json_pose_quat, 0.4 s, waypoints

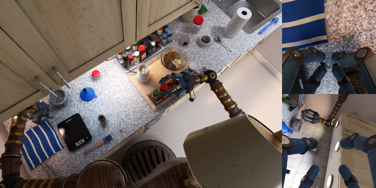R 476 -138 330, 0 100 0, 41 0 91, 67, tips 0 -43 179, 43 0 179, 0 43 179, -43 0 179. L 560 632 71, 1 0 -100, 52 85 0, 22, tips 0 21 177, 23 0 178, 0 -21 177, -22 0 178. Base. Camera 131 127 1333, 32 -12 -94, -25 -97 3
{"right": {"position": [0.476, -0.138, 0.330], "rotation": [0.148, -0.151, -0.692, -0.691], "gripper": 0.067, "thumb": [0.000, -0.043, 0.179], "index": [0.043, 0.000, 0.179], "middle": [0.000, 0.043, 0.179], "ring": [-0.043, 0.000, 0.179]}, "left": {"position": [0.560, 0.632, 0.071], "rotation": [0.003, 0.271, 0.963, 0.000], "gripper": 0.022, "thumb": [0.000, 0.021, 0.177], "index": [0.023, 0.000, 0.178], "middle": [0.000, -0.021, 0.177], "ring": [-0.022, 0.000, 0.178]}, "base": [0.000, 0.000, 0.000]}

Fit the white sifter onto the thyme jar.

{"right": {"position": [0.477, -0.138, 0.330], "ring": [-0.044, 0.000, 0.179]}, "left": {"position": [0.510, 0.488, 0.095], "rotation": [0.007, 0.270, 0.963, -0.001], "gripper": 0.007, "thumb": [0.000, 0.016, 0.175], "index": [0.014, 0.000, 0.173], "middle": [0.000, -0.014, 0.173], "ring": [-0.013, 0.000, 0.173]}}
